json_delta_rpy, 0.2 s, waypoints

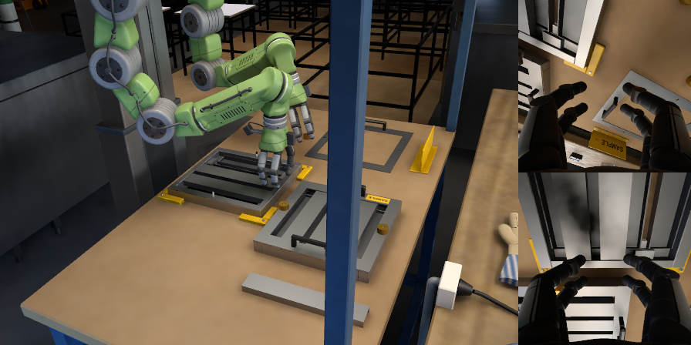R 380 -62 64, -1 0 -100, -2 100 0, 54, tips 18 -35 147, 18 36 147, -18 36 147, -18 -35 147. L 376 144 99, 32 -6 -94, -37 91 -18, 51, tips 18 33 146, 18 -34 146, -18 -34 146, -18 33 146. Base. Camera 884 -1054 709, -43 76 -49, 89 46 -5

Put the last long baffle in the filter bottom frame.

{"right": {"position": {"x": 5.3, "y": -6.5, "z": 15.9}, "rotation": {"roll": 0.5, "pitch": -1.1, "yaw": 0.0}, "thumb": {"thumb_x": 0.0, "thumb_y": 0.0, "thumb_z": 0.1}, "index": {"index_x": 0.0, "index_y": -0.3, "index_z": 0.0}, "middle": {"middle_x": 0.0, "middle_y": 0.3, "middle_z": 0.0}, "ring": {"ring_x": 0.0, "ring_y": 0.6, "ring_z": 0.2}}, "left": {"position": {"x": 0.6, "y": 0.1, "z": -0.3}, "rotation": {"roll": 0.0, "pitch": 0.1, "yaw": 0.0}, "thumb": {"thumb_x": 0.0, "thumb_y": -0.4, "thumb_z": 0.0}, "index": {"index_x": 0.0, "index_y": -0.5, "index_z": 0.0}, "middle": {"middle_x": 0.0, "middle_y": 0.2, "middle_z": 0.0}}, "base": {"forward": -0.1, "left": 0.0, "turn_left": 0.0}}
